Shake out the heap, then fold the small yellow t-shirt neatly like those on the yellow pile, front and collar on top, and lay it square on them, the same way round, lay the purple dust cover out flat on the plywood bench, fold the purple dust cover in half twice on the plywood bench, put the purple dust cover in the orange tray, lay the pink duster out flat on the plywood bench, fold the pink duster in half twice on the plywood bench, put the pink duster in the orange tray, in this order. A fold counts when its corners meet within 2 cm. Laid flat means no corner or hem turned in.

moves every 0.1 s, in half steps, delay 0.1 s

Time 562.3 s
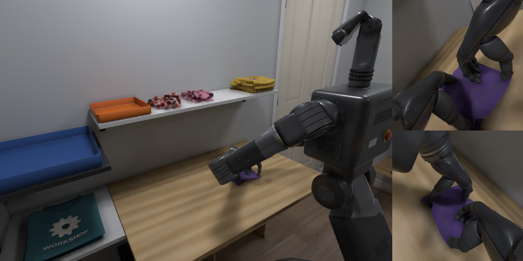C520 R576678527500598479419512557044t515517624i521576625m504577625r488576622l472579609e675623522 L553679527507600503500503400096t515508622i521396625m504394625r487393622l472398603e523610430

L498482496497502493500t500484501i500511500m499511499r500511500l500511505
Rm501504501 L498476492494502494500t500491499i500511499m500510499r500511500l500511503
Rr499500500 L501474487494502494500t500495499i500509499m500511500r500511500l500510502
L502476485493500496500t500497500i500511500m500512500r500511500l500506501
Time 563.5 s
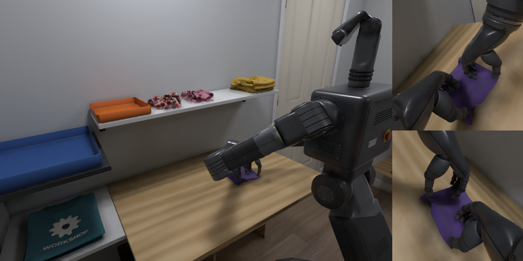C520 R576678527500598479419512557044t515517624i521576625m504576625r487577621l472579609e675623522 L553671519515598490502489401050t515485624i521420625m504419625r487419622l473418609e518605428

L507496485493496500500t500503500i500499500
Rr501500500 L507500488493496500500
L507506488t500502500
Rm500504501 L508508491
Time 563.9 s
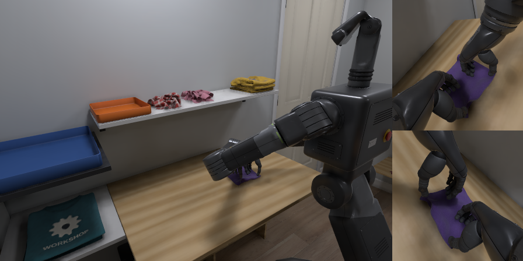C520 R576678527500598479419512557044t515517624i521576625m504576625r487577621l472579609e675623522 L554670516515598485505484401049t515485624i521421625m504421625r487419622l473418609e518604428

L504508493
L502504497
hold
hold
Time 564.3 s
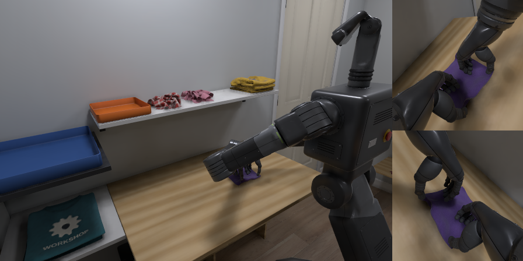C520 R576678527500598479419512557044t515517624i521576625m504576625r488577621l472579609e675623522 L555672514515598484505483402050t515486624i521421625m504421625r487419622l473418609e518605427

hold
R504494500498496499500 L499496502t500506500i500494500m500494500r500495500l500495500
R504486500498492499500 L495492504502500501500t500511500i500489500m500489500r500489500l500490499
R505478503500486500500 L490490508503500502500t500513500i500487500m500487500r500487500l500488498
R506474501500482500500m500498500 L487490511505498503500
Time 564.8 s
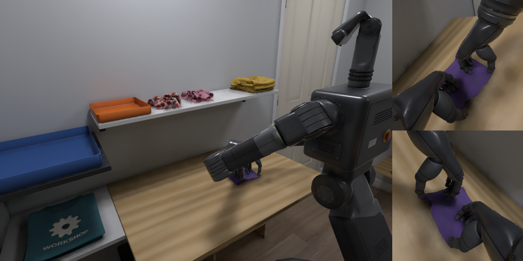C520 R576677527501598478417513555045t515517624i521576625m504580626r488577621l472579609e676622523 L555672515515598484505484401060t515490624i521415625m504415625r487415622l473413609e518605427

R504476505501482498500m500497499 L486490512507496504500t500505500
R504482509503482499500m500497499 L486492512506496506500
R501486514504482498500m500498499 L486494512506496506500
R499486521504482498500 L484494514506494506500
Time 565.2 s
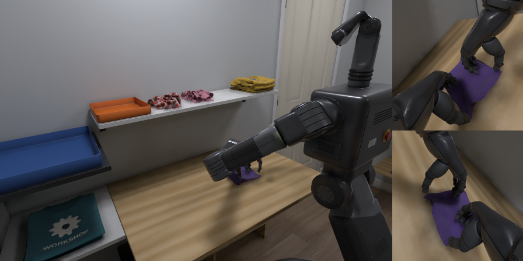C520 R577673528504598480411513544044t515517624i521576625m504577626r488577621l472579609e676619526 L551670517513599488507487401078t515500624i521407625m504407625r487406622l473405607e518605427

R496488521502482497500 L485496517505494508500
R497490524503482499500 L485496517503494507500
R494490525503482499500 L484496518505496508500
R494492525504482498500 L485496517506496506500
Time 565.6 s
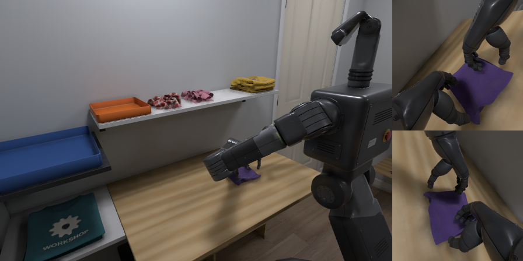C520 R576671533508598483407514533044t515517624i521576625m504576625r488577621l472579609e674616529 L548670521509599492512491401078t515500624i521407625m504407625r487406622l473405607e518605428

R491494523504482498500 L487496518506496506500
R492496521504482498500 L486498519506494506500
R491496518503482499500 L485498524505492508500e505500519
R491496515503482499500 L488500528504490509500
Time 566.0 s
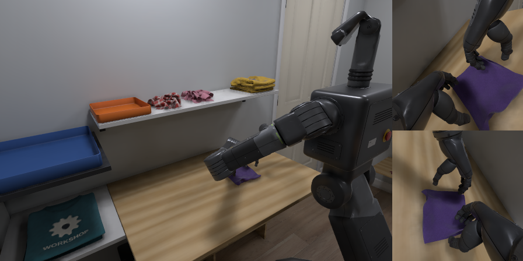C520 R575670538512598486403515521044t515517624i521576625m504576625r488577621l472579609e670612532 L544670525505600496515495401078t515500624i521407625m504407625r487406622l473405607e519606430

R491496515504484500500 L488502530503490511500
R492496516504484500500 L488506530503490511500
R493498515503482499500 L492508525502490508500
R493498512502484501500 L495512516502492508500
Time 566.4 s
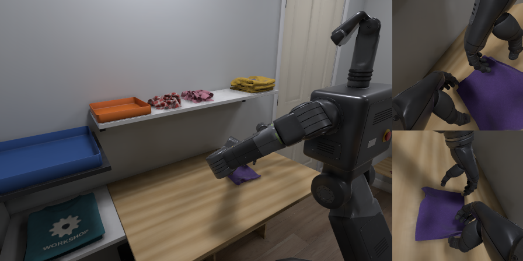C520 R573670542514599490402515509044t515517624i521576625m504576625r488577621l472579609e666610533 L541671531498600498522499402078t515500624i521407625m504407625r487406622l473405607e521607435

R495498509502490501500 L499518506
R497498505 L500520500501498503500
L501514498
hold
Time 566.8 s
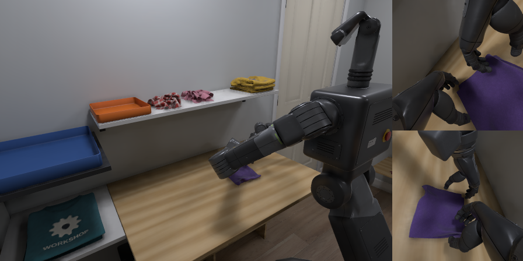C520 R571670544514599492401515501044t515517624i521576625m504576625r488577621l472579609e664609533 L540674534495600499526500403078t515500624i521407625m504407625r487406622l473405607e524609437

hold
hold
L503500499
L503508499502498501500
L503514499502494501500
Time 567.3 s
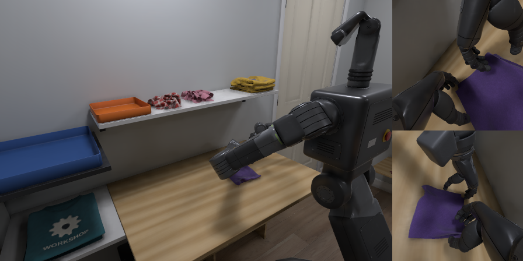C520 R571670544514599492401514502044t515517624i521576625m504576625r488577621l472579609e664609533 L540676534495600499526500404078t515500624i521407625m504407625r487406622l473405607e524610437

L505516499
L505516499500494500500
L505516499
L503514499502496501500
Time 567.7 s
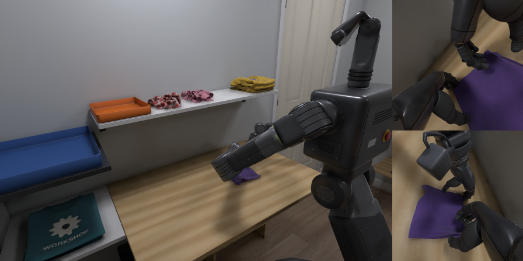C520 R571670544514599492401514502044t515517624i521576625m504576625r488577621l472579609e664609533 L540679534495600499530501405078t515500624i521407625m504407625r487406622l473405607e526612437

hold
hold
L500508496t503498500
L500506496
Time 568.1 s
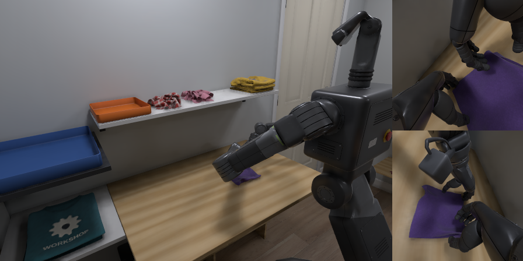C520 R571670544514599492401514502044t515517624i521576625m504576625r488577621l472579609e663609533 L540679534494600500531501405079t513501624i521407625m504407625r487406622l473405607e527612438

Lt503497500i501499500
Lt503497501
Lt504497501
hold
Lt504497501
hold
Lt504496501
hold
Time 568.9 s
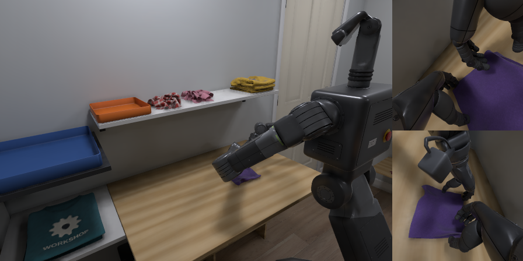C520 R571670544514599492401514502044t515517624i521576625m504576625r488577621l472579609e663609533 L540679534494600499531501405079t514501624i522407625m504407625r487406622l473405607e527612437

Lt502496500i500501500m500502500r500501499l500502501
L503504499500496500500t501493501i499504501r500507500l500506502
L503504502500494500500t501486501i499508501m500504500
L503504502500492500500t501480501i499511501m500505500r500506500l500504501
L503506499500492500500
L503506499t502487499i500508500m500504500r500503500l500502500
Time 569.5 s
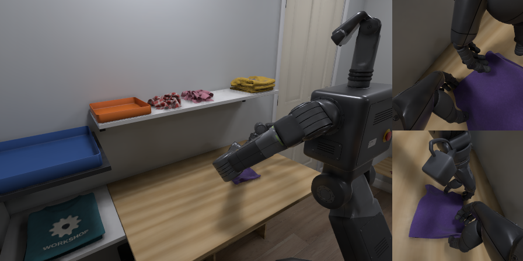C520 R571670544514599492401514502044t515517624i521576625m504576625r488577621l472579609e663609533 L541679535495600499534501406065t514492625i521412626m504411625r487413622l473411609e528613438

Lt502495499i500505499m500504500r500505500l500505500
Li501505499m500506500r500508500l500508500
Li501505499m500507500r500509500l500509500
Lr500507500l500507500
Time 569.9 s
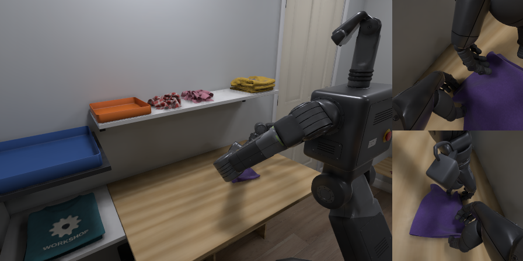C520 R571670544514599492401514502044t515517624i521576625m504576625r488577621l472579609e663609533 L541679535495600499536501407050t514483624i520419625m504416625r487418622l473417609e528613439

L501504494t501500500i500503500r500505500l500505500
Lm500502500r500504500l500503500
Li500502500m500502500l500502500
Lr500502500l500502500
